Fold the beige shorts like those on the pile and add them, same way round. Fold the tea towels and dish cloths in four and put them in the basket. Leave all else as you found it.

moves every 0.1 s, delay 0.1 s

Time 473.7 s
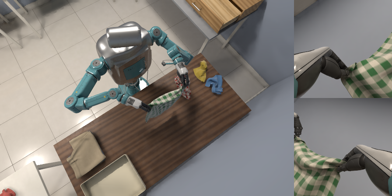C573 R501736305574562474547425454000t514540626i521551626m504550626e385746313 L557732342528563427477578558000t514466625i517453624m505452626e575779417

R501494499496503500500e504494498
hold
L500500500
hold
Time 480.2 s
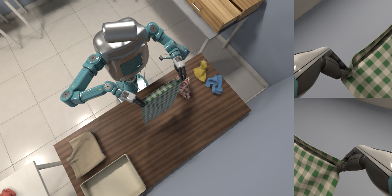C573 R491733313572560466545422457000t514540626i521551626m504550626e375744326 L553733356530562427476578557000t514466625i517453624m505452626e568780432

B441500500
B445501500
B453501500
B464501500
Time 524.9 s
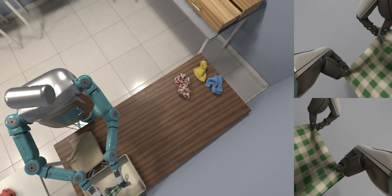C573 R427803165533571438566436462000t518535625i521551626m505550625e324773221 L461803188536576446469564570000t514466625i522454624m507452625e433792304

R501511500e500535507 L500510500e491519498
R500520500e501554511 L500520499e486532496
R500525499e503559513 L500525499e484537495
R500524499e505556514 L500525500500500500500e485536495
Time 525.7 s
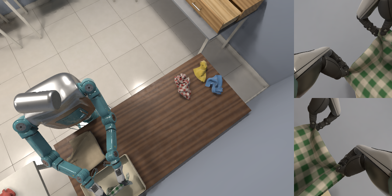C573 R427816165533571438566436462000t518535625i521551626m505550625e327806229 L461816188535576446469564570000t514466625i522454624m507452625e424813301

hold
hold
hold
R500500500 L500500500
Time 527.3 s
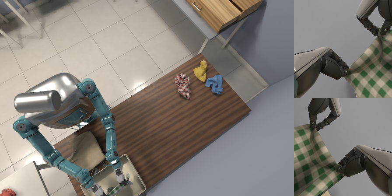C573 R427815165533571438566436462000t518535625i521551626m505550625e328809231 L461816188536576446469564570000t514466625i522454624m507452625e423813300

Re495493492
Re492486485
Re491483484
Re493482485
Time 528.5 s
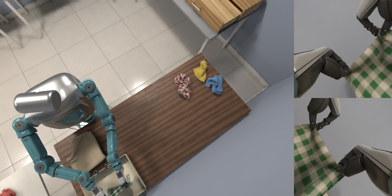C573 R430816160534570437565434462000t518535625i521551626m505550625e327792221 L464816183536575445469566569000t514466625i522454624m507452625e425809298

R514507479498500496500 L514508480496500499500e498467479
R508508488498500497500 L509507488497499499500e494476484
R505509493498500497500 L507507493497499499500e492480486
R501514498499500500500 L501512497499501499500e494489492
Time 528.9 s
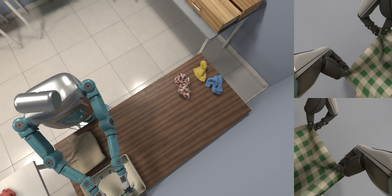C573 R435819152537566435562430464000t518535625i521552626m505550625e341790229 L470819176539571441470570565000t514466625i522454624m507452625e425796290

R498519505501500503500 L496519503503501501500e499504502
R494523510503500505500 L493523509505500502500e505518511
R491525513503500506500 L490525513506500503500e510524517
R489526516504500507500 L489526516507500503500e512521518
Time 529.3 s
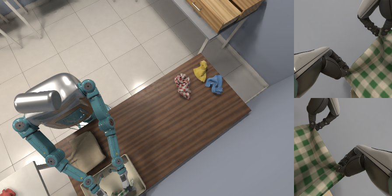C573 R434827155534569437565434463000t518535625i521551626m505550625e343792231 L468827178537574444469567568000t514466625i522454624m507452625e424797290

R490526516505500508500 L489526516509500504500e511516516
R490524516505500509500 L489524515510500504500e509512513
R490524516505500509500 L489524515510501504500e506512511
R489522516505500509500 L489523516509501504500e505511511
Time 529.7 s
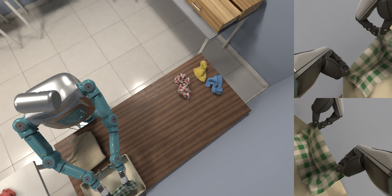C573 R430837161527576441571443459000t518535625i521551626m505550625e335797228 L464836184533581452466557575000t514466625i522454624m507452625e429804297

R489521517506500509500e490500494 L489521517509500505500
R489520518506500509500e491499494 L489520517510500505500
R488519518505500509500 L489519517510500504500
R488518518506500510500 L488517518510500504500
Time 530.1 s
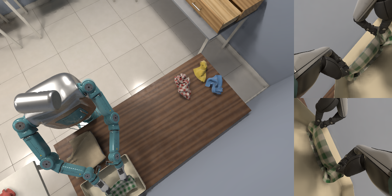C573 R424847169516584447578457455000t518535625i521551626m505549625e330798226 L458847192527590465463543583000t514466625i522454624m507452625e431809301

R487517519506500510500 L487517520510500504500
R487515520506500510500 L487516520511500505500
R487516521506500510500 L487515520511500505500
R488513518505500509500 L488513518510500504500
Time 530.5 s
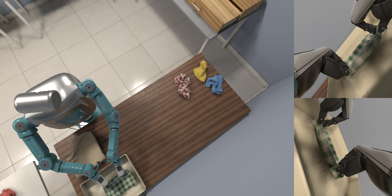C573 R418854178503589455583472452000t518535625i521551626m505549625e327799224 L452854201521596479461528588000t514466625i522454624m507452625e431812305

R490510515504500507500 L491510515507500503500
R493506509503500505500 L494505509505500502500
R497503504 L498502504
L500500501
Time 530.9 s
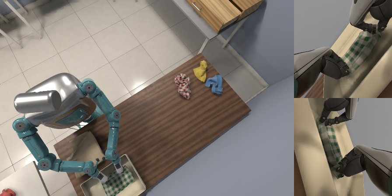C573 R414858184495591459585482451000t518535625i521551626m505549625e325800224 L448858207517598488460518590000t514466625i522454624m507452625e432814307

L501500500
hold
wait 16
R498503502501500503500 L500502502502500501500
R497506504503500505500 L498506504505500502500
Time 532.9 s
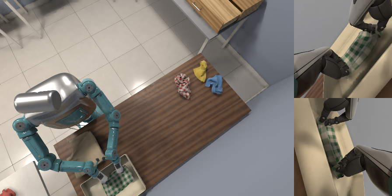C573 R415858184495591459585483451000t518535625i521551626m505549625e325800224 L448858207517598489460517590000t514466625i522454624m507452625e432814307

R496508506504500507500 L497509506508499503500
R495510507505500509500 L496510507509499504500
R495510506505500508500 L497509507508500504500
R496507505503500506500 L499507505506500502500
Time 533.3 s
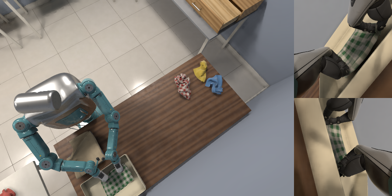C573 R412862187485593465587495450000t519535625i521551626m505549625e328800225 L446862210511599500459505591000t514466625i522454624m507452625e431813305

R497504502502500504500 L500504502504500501500
hold
hold
L501500501
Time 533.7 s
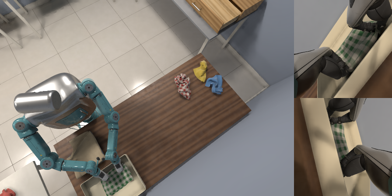C573 R412863188481593468587500450000t519535625i521551626m505549625e330799226 L445864211509599504459500591000t514466625i522454624m507452625e430812304

hold
hold
Rt500529488 L502500500t504471488m498508495
Rt499521492i498488495m499499498 Lt503479492i498507496m497502497
R498500500t497504497i500504499m499510500 Lt502495498i500491501m498491500
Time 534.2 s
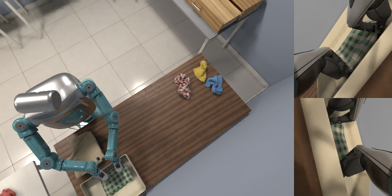C573 R412863188481593468587500450000t519535625i521551626m505549625e330799226 L445863211509599504459500591000t514466625i522454624m507452625e430813304

Rt497492499i500515500m499517501 L502499501t501507500i500481502m499485501
Rt497488500i501514499m500516500 Lt501511500i500480500m499481500
Rt498487501i500516499m500512500 Lt500513500i500483499m499485500
Rt499494501i500507500m500505500 Lt500506500i500493500m499493500
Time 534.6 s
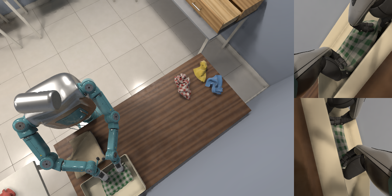C573 R411863188481593468587500450022t515528624i521564625m504565625e329799226 L446863211510599505459500591021t515472624i521435625m505436625e431813304

Rt500499500i500502500
hold
Lt500499500i500501500
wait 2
R500490501499501499500 L500491500499500499500
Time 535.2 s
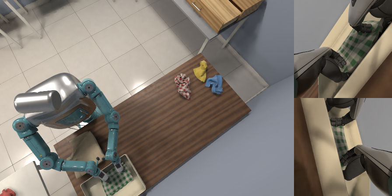C573 R411863188481593468587500450029t515525624i521569625m504569625e329799226 L446863211510599505459500591028t515475624i521432626m504432625e430812304

R500481501499501498500 L499481500498500499500
R500472499499500498500 L499472499498500499500
R501467499498500498500 L500467499498500499500
R501464499498500498500 L500464499497500499500
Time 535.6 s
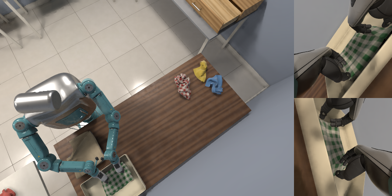C573 R411856188483593467586498450028t515525624i521569625m504569625e327797223 L445856211511599502459502591028t515475624i521432626m504432625e432812305

R501464500499500498500 L500464499497500499500e510490500
R501464499499500498500 L501464499
R501464498 L502464499499500500500
R501464497500500499500 L501464498499500500500
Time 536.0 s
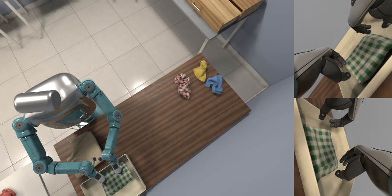C573 R412839188486592464586493450028t515525624i521569625m504569625e325792220 L446839211512599498459506591028t515475624i521432626m504432625e436808305

R502464497500500499500e500481493 L501464497499500499500
R502464498499500499500 L501464497499500499500
R502466497499500499500 L502465497
R502471497 L502471497499500500500
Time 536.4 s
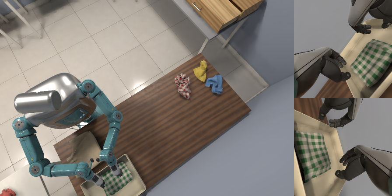C573 R413824187488592463586492450028t515525624i521569625m504568625e324784217 L446824209513599497459508591028t515475624i521432626m504432625e438803302

R501479498 L502480498
R501489499 L501490499
hold
hold
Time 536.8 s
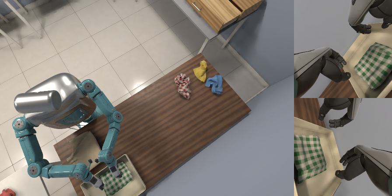C573 R413816186488592463586491450028t515525624i521569625m504569625e325780216 L447817209513599496459509591028t515475624i521432626m504432625e439799300

R489500505501502498500t500497500i500503500m500503500 L499499510499500500500t500503500i500497500m500497500
R477500511503505496500t500492500i500508500m500508500 L497498522499501500500t500509500i500492500m500492500
R466500516504507495500t500492500m500508500 L495497534498502501500m500492500
R460499520505508494500e463506492 L494496540498502502500t500506500
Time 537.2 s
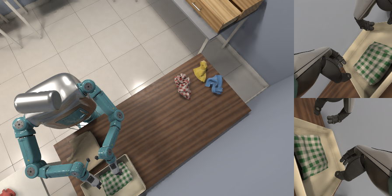C573 R407816189490594466584489446037t515521624i521573625m504573625e320782215 L446816215513599494460510591038t515479624i521427626m504427625e441801303

R457500522506509494500e460506493 L495497543498502502500
R456500521506510493500e460507495 L495497543498502502500
R456501521506510494500e461508498 L495497543498502502500e515512534
R456501521506509494500e461506500 L494496543498502502500
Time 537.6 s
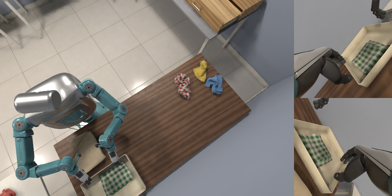C573 R389816198496597474575486435045t515517624i521576625m504577625e304785212 L443814232510599490463514592045t515483624i521424626m504423625e446809316

R456500522506509494500 L494496544498503502500
R455501522506509494500 L494497544499503502500
R455500521506510494500 L494497543499502501500
R457501521506509494500 L494497541499502501500
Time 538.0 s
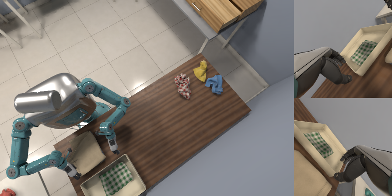C573 R371817208503598482564484425045t515517624i521576625m504577625e287787213 L441813250508599486466516593045t515483624i521424626m504423625e451813331

R465501518505507495500 L495497534499502502500
R475500512504506497500 L497498525499501502500
R487500506 L499500513
hold
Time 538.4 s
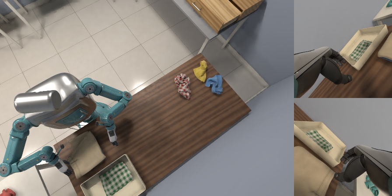C573 R358816214508599488555485418045t515517624i521576625m504577625e273788216 L439812263506598483467518593045t515483624i521424626m504423625e453814344

R499501500 L500500500
hold
B500501500
B498508500
B495520500
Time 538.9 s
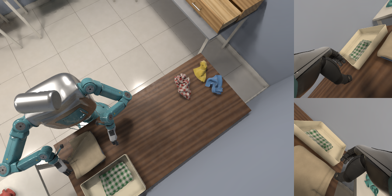C573 R357817214508599488555486418045t515517624i521576625m504577625e272787216 L439812264506598484467517593045t515483624i521424626m504423625e453814345

R502499502500500500500 B492534500
B490546501
B488554501
B487558501
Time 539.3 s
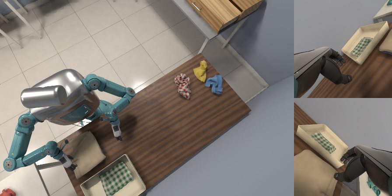C573 R364817222508599488555486418045t515517624i521576625m504577625e281787226 L446811271506599484467517593045t515483624i521424626m504423625e463814355

B487558501
B488554501
B489546500
B492536500
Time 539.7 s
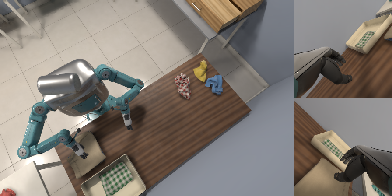C573 R385816244508599488556486418045t515517624i521576625m504577625e299788245 L466812293506598484467517593045t515483624i521424626m504423625e480814374

B495523500
B498509500
B500504500
B500508500
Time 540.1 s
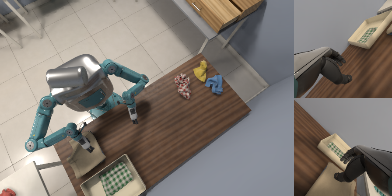C573 R393816252508599488556486418045t515517624i521576625m504577625e307788253 L474812301506598483467517593045t515483624i521424626m504423625e488814383

B500517501
B500526501
B500533501
B500539500
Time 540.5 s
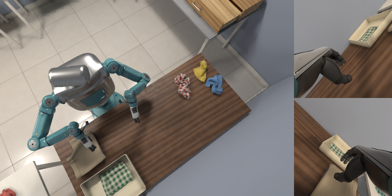C573 R398817255508599488556486418045t515517624i521576625m504577625e312787257 L479811305506598484467517593045t515483624i521424626m504423625e493814386

B500545500
B500551501
B500555501
B500559501
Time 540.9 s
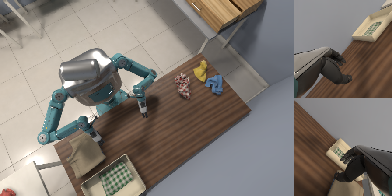C573 R414817266508599488556486418045t515517624i521576625m504577625e328788267 L495812316506598484467517593045t515483624i521424626m504423625e509814397

B500563501
B500567501
B500569501
B500571501
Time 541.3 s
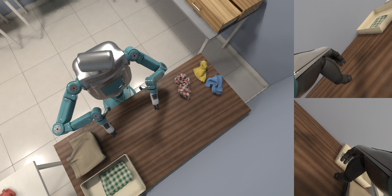C573 R437817282508599488556486418045t515517624i521576625m504577625e351788283 L517812332506598484466517593045t515483624i521424626m504423625e531814413

B500571501
B500571501
B500571501
B500570501
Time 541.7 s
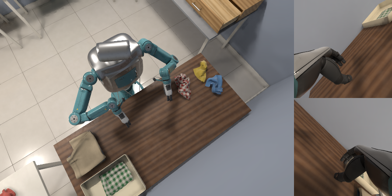C573 R463817300508599488556486419045t515517624i521576625m504577625e377788300 L543812350506598484466517592045t515483624i521424626m504423625e557814431

B500568501
B500565501
B500561501
B500556501
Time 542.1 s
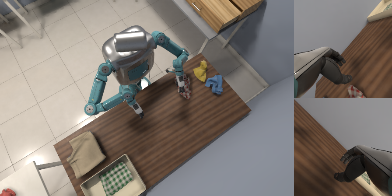C573 R487817317508599488557486419045t515517624i521576625m504577625e402788317 L568812367506598484466517592045t515483624i521424626m504423625e581814449

B500551501
B500546500
B500541500
B500535501
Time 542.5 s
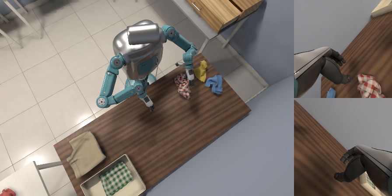C573 R506817330508599488557486419045t515517624i521576625m504577625e421788330 L587812381506598484465517592045t515483624i521424626m504423625e600814462

B500528501
B500520500
B500513500
hold
